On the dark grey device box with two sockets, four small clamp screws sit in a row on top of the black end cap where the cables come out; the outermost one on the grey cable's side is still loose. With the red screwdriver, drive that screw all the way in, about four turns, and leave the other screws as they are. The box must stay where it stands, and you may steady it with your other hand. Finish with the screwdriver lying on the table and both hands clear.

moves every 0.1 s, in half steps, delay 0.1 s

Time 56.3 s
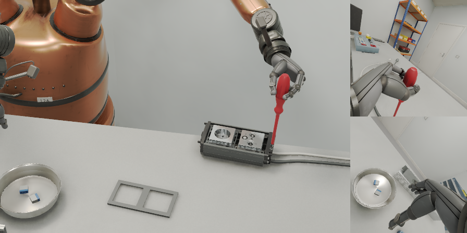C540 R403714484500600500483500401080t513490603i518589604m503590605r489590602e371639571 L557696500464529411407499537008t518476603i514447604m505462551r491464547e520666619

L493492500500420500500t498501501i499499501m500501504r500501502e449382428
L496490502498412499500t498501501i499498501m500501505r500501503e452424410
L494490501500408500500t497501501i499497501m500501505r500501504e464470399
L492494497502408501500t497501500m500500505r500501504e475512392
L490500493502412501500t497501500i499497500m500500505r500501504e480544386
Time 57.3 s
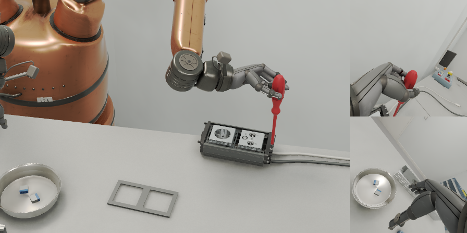C540 R403714484500600500483500401080t513490603i518589604m503590605r489590602e371639571 L558694501584530454452500412013t513479604i513442605m505464561r491466555e501665570

L501504498500492500500
L502502501t500501500
L500504500t501487496i502512496m500500499r500500499
L501504498t503472488i505527488m500500497r500500498
L503504499t505460477i507536478
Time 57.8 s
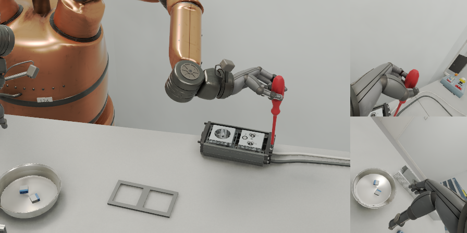C540 R403714484500600500483500401080t513490603i518589604m503590605r489590602e371639571 L557695501587530461459500409009t513476604i513445605m505464562r491466555e500667568

L503508499t505462479i507534480m500500497r500500498
L502512501500504500500m500500498r500500498
L502514501500516500500i506529482m500500498r500500498
L503516502500530500500t503464479m500500498r500500498
L504514501500544500500i505527483r500500498
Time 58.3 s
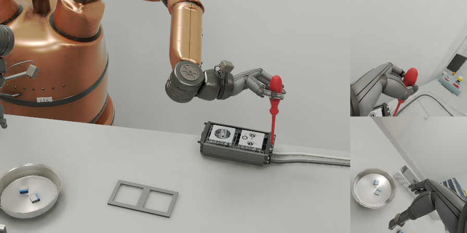C540 R403714484500600500483500401080t513490603i518589604m503590605r489590602e371639571 L558696500584529453451501413001t516471603i514453602m506461554r491466552e503664573

L504512501499554502500
L506512502499562502500t501466480i505525484m500502500r500499498
L506512502500570500500e526456591
L504512501500574500500e522464594
L504512501499576502500r500499498e520478590
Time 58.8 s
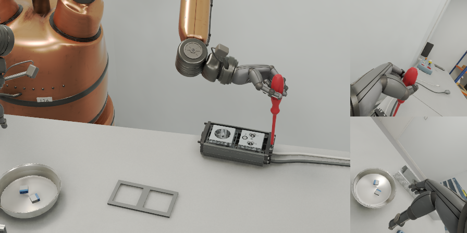C540 R403714484500600500483500401080t513490603i518589604m503590605r489590602e371639571 L558696500552529420416501446001t517471602i515455602m505460553r491465549e509653591

L503512499499578502500e523500585
L503512499502578501500e533532584
L504512498502576501500
L506512499501574503500
L508514503501568503500
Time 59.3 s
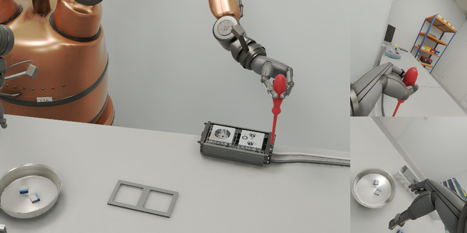C540 R403714484500600500483500401080t513490603i518589604m503590605r489590602e371639571 L557696499481529406402501520001t516471603i515455602m505460552r491464547e519663617

L510514507502560501500
L507514504499550502500
L502514501499540502500
L500514500499526502500t500465480r500499499
hold
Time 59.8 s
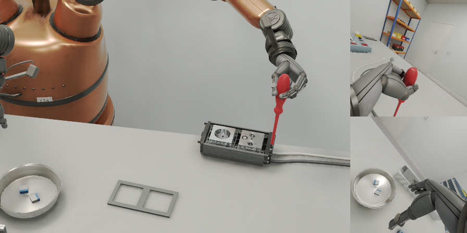C540 R403714484500600500483500401080t513490603i518589604m503590605r489590602e371639571 L557697500441529425421501562001t517471602i515455602m505460552r491464547e523687614

L499514502
hold
Lt499471485i503521488m500501500
L498510499t499488496i501509497
L500504500t500501500i500499500m500500501
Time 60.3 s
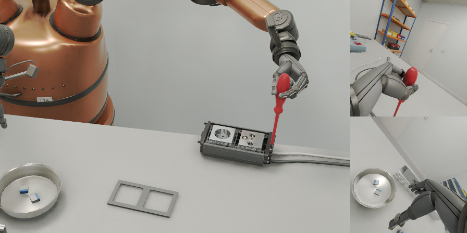C540 R403714484500600500483500401080t513490603i518589604m503590605r489590602e371639571 L557697500440529426423501563002t517472603i515454602m505460552r491463546e523687614

L500504500502500501500t500503500i499497500
L502502501502496501500i500498500
L499498502502482501500
L496494502500468500500t499501500i500499500m500501501r500501501
L493490500500454500500t499502500i500499500
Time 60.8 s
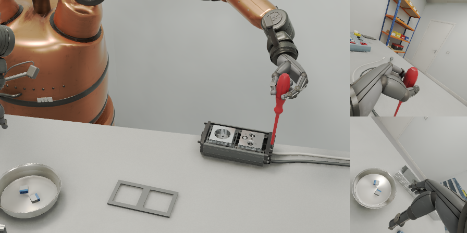C540 R403714484500600500483500401080t513490603i518589604m503590605r489590602e371639571 L557697500450529419415500553007t517475603i515451603m505460553r491464546e523681619

L489490498500442500500
L487492498500434500500t500501500m500500501
L493492503500428500500t499500500m500500501r500500501e433354420
L499488504498420499500t499500501i499499501m500501502r500500502e435404409
L499490502500414500500e450454405
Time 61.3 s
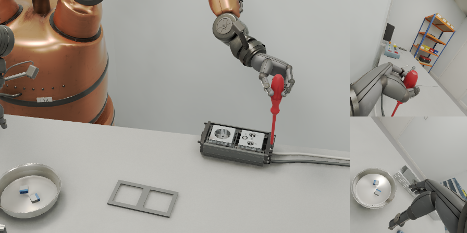C540 R403714484500600500483500401080t513490603i518589604m503590605r489590602e371639571 L557695500507528404400500492009t516477603i515449603m505461555r491464548e510645606

L492492497502412501500e469498402
L489498495502412501500i500499500m500500501e481534399
L488504492503416502500t500501500i500499500m500500502r500501501e484558394
L489506491502422504500e480572393
L489506491501434503500i500499500
